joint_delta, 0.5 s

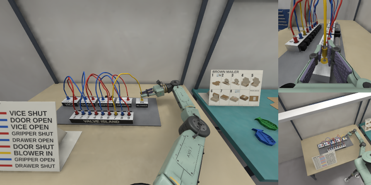R joints 45 81 -78 48 -27 99 -89, 821 -9 96, -18 96 -21, 98 19 0, 13. Torso joints 619. Base. Camera 245 3 516, 82 2 -57, 3 -100 0

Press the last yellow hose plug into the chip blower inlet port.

R496490498490494504488487 B500500500
